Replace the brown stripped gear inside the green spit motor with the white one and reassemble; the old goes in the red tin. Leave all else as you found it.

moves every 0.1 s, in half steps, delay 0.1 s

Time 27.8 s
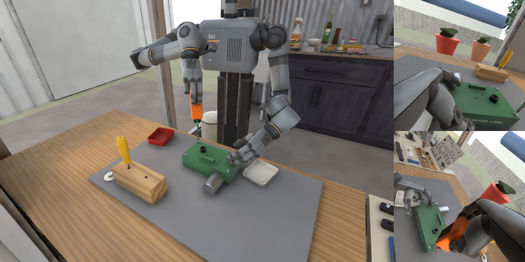C531 R497570423499600500502500400036t517520624i526572624m506572625r486542557e431551505 L530615399425561525533502594079t517501623i528405625m506405625r487459567e604603493

R499512498 Lm500498500
R499512498
hold
hold
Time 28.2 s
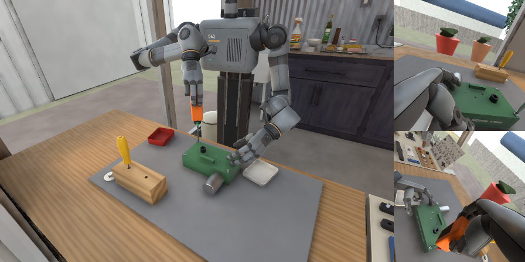C531 R497572423499600500502500400036t517520624i526572624m506572625r486542557e431551505 L530615399425561525533502594080t517501623i528405625m506405624r487459567e604603493

Lm500499501
hold
hold
R497514497
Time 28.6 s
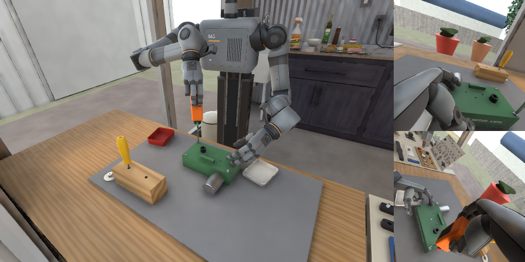C531 R497572423499600500502500400036t517520624i526572624m506572625r486542557e431551505 L530615399425561525533502594079t517501623i528405625m506405625r487459567e604603493

R497520497
R498522499
R498522499502500501500
hold
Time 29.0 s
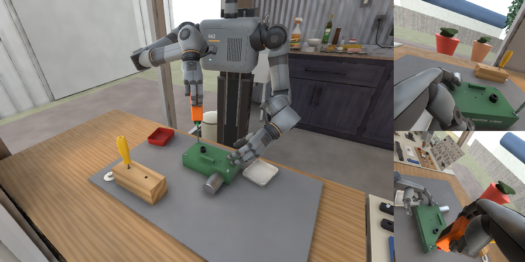C531 R497572423499600499502499400036t517520624i526572624m506572625r486542557e431551505 L530615400425561525533502594080t517501623i528405625m506404625r487459567e604603493

hold
hold
hold
Lm500501500
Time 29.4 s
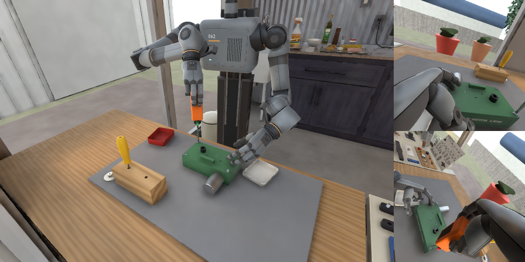C531 R497572423498600499502499400036t517520624i526572624m506572625r486542557e432551505 L530615400425561525533502594080t517501623i528405625m506404625r487459567e604603493

R497522497
hold
hold
hold
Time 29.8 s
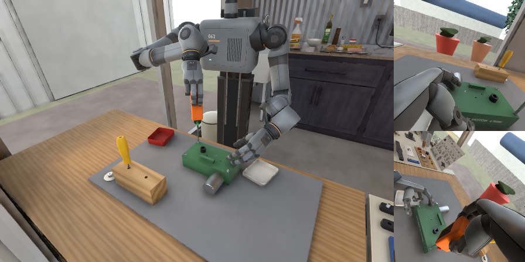C531 R497571423498600499502499400036t517520624i526572624m506572625r486542557e432551505 L530615400425561525533502594080t517501623i528405625m506404624r487459567e604603493

hold
R497524497
Lm500502501
R497524497
